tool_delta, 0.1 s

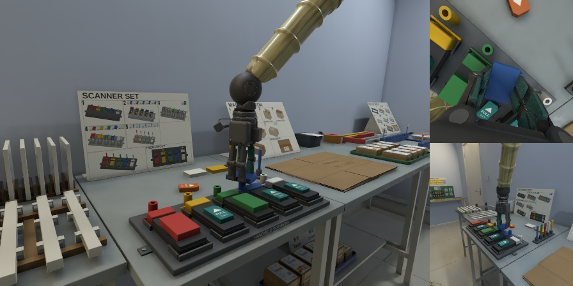R 80 214 687, -1 100 0, 48 1 88, 49. Base. Camera 297, 0 19 98, 100 -2 0

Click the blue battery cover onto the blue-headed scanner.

R462497496499499519492 B500500500
